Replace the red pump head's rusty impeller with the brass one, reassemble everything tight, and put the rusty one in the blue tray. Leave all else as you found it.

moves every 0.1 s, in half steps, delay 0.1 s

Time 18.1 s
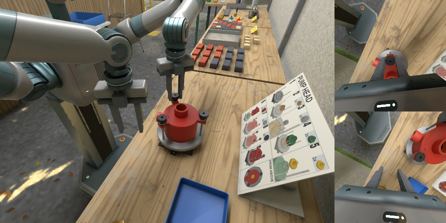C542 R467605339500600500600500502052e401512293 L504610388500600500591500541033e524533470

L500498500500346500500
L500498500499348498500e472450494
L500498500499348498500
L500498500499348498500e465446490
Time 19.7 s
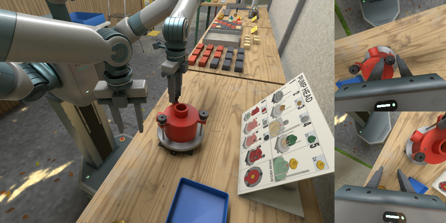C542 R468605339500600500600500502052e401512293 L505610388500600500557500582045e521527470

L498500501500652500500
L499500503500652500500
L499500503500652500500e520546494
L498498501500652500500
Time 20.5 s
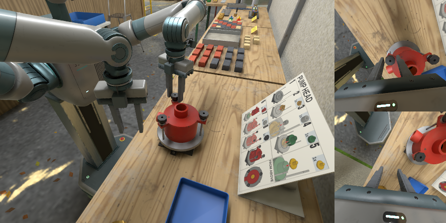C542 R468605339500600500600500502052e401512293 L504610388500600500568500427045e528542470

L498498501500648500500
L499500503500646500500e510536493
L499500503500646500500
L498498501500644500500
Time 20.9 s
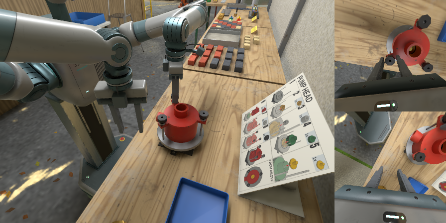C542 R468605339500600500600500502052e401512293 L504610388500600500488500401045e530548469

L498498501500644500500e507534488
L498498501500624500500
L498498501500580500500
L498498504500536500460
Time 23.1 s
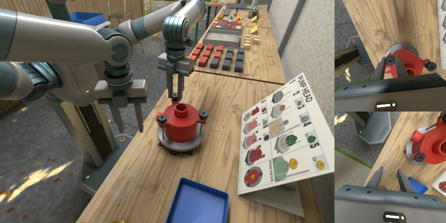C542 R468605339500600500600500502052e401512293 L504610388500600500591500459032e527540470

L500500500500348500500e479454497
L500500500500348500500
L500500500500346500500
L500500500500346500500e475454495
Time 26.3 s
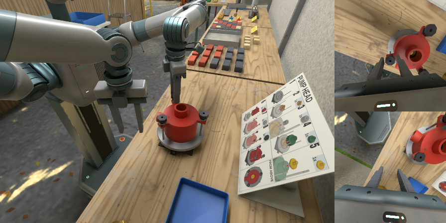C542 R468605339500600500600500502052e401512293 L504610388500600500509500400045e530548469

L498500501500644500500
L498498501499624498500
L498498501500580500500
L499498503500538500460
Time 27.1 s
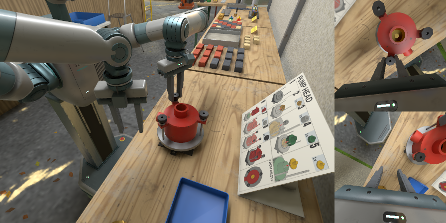C542 R468605339500600500600500502052e401512293 L505610388500600500422500438032e531555467

L498500501498500501490
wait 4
L498500501500454500500e498486504
L498500501500406500500
L498500501500372500500
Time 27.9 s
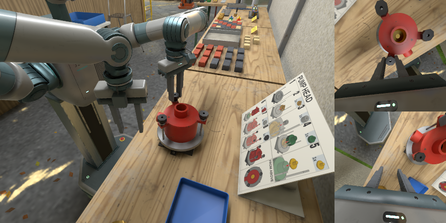C542 R468605339500600500600500502052e401512293 L505610388500600500430500429032e531554467

L498500501500360500500e493470507
L498498501500358500500
L498498501499358498500
L498498501499358498500e491468504
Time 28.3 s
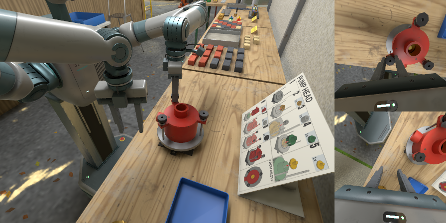C542 R468605339500600500600500502052e401512293 L505610388500600500503500400032e530549469

L498498501500358500500
L498500501500358500500e488462503
L498500501500358500500
L498500501500358500500
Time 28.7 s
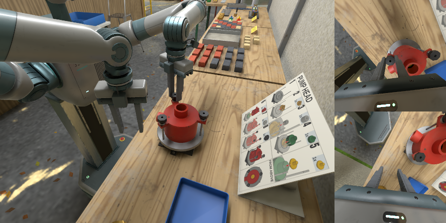C542 R468605339500600500600500502052e401512293 L504610388500600500576500435032e528543470

L498500501500358500500e484464498
L498500501500358500500
L500500500502358499500
L500500500502358499500e481458496
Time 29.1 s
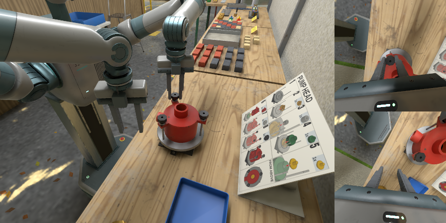C542 R467605339500600500600500502052e401512293 L504610388500600500599500512032e526536470

L500498500500358500500
L500498500500358500500
L500498500500358500500e474454493
L500494500500358500500
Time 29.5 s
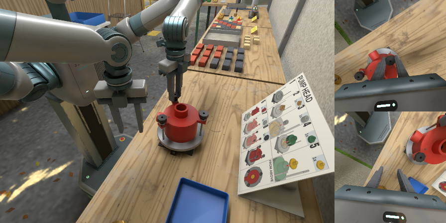C542 R467605339500600500600500502052e401512293 L504610388500600500558500581032e522529470

L500490500500358500500
L500490500500358500500e467448490
L501490502500358500500e464446488
L501490502500358500500e461444487
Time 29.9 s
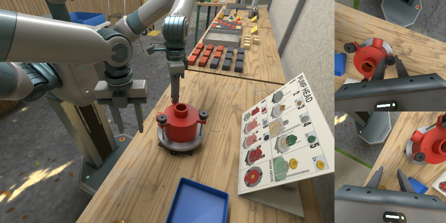C542 R468605339500600500600500502052e401512293 L504610388500600500480500598032e517521470

L501490502500366500500e461450487
L501490502500404500500
L501490502500448500500
hold
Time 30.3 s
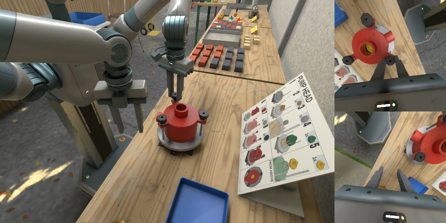C542 R467605339500600500600500502052e401512293 L504609388500600500422500562032e511512468

L499498503
hold
hold
R504496507 L499488503
R512492511 L499478506
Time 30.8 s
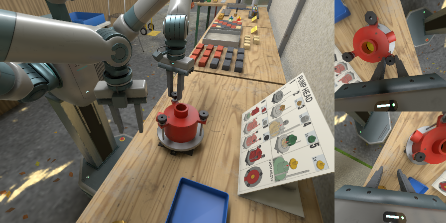C542 R468605339500600500600500502052e401512293 L504609388500600500419500559032e510511468

R527484523 L500468512
R542476532 L504468524
R563470545 L507482548
R578470554 L512502573
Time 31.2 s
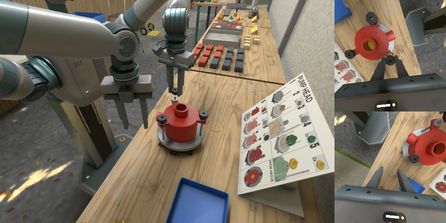C542 R473602342500600500600500502052e405511296 L505604390500600500419500559032e509510470

R587478561 L518534598500502500500
R584488560 L520562611e521530591
R568508549 L519588614502504499500
R549528535 L515606604502504499500
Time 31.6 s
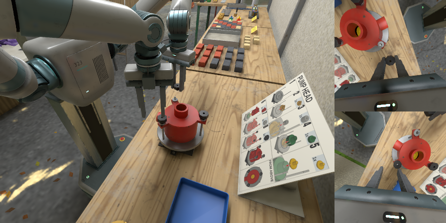C542 R487599352499600500600501502052e418509304 L508610406500600499420500559032e511512484

R526546519 L511622586503504501500
R512556507 L509630566501504502500e553592537
R503550501 L505626544500504500500e556602523
R498536501 L501612528500504500500e556608516
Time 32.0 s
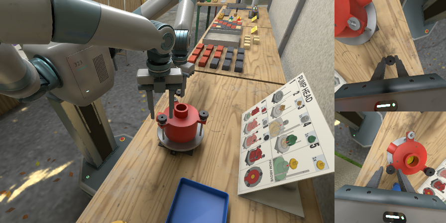C542 R492607355499600500600501502052e426511308 L510631420499600500421499561032e517522494

R497518502 L500588514e542588506
R496506500502500499460 L497564507e532574501
R497502499502500499460 L498544501e521552496
R496500498500500500460 L497530499
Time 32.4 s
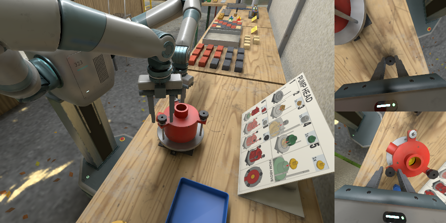C542 R492611356500600500600500503038e428513308 L511646423499600500422499563032e525538497

R497498499500500500490
R497498499500500500490 L497508499499500498516
R497498499500500500490
hold
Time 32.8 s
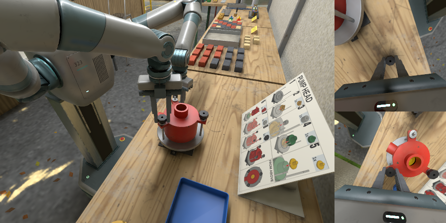C542 R492611356500600500600500503032e428513308 L511649423500600500422500563032e526542496

hold
hold
hold
hold
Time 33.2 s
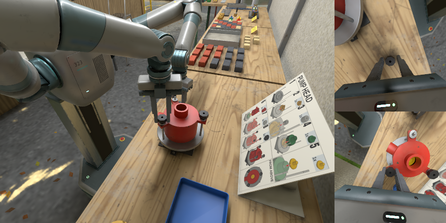C542 R492611356500600500600500503032e428513308 L511650423500600500422500563048e527542496

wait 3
R498498497 L499496498
R497498495
hold
hold
R497498495500452500500 L496490498
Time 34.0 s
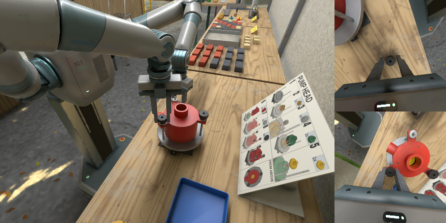C542 R492611356500600500600500503032e428513308 L511649423500600500422500563048e527542496

R497498495500402500500e509536473 L496478498
R498498497500362500500 L496456498500508500500
R498498497500350500500 L497442499500520500500
R498498497500348500500 L499440498500552500500
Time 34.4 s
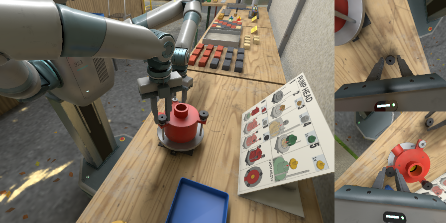C542 R492611356500600500590500544032e429517304 L511647423500600500423500563048e526541497

R498498497500348500500e513554468 L499448498500586500503
R498498497500346500500 L499456498502616499500
R498498497500346500500 L499462498502632499500e498500508
R499498498500346500500 L498462497500638500500e498502508
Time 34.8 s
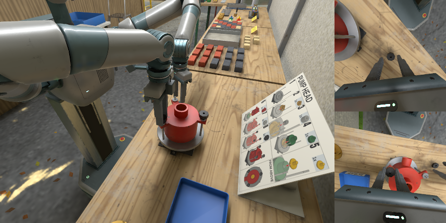C542 R492611355500600500523500597032e430526299 L511637422500600500455500589051e524538500

R499498498500346500500 L500462496500640500500e500504507
R499498498500346500500 L498462497500640500500e502508506
R497498499500348500500 L501464497502642499500e503510505
R497498499500348500500 L501464497502642499500e502510503
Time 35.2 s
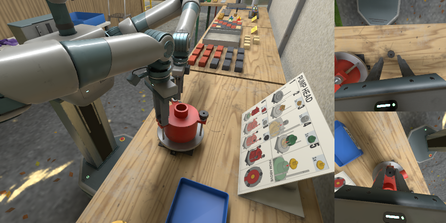C542 R492610355500600500438500579032e432534295 L511631422500600499534501594051e524538502

R497498499500348500500e512542490 L501462497500642500500e502510503
R497498499500348500500 L501460494500640500500e503510501
R496498500500348500500 L501460494500640500500e504512500
R496498500500350500500 L501464494500638500500e504512500
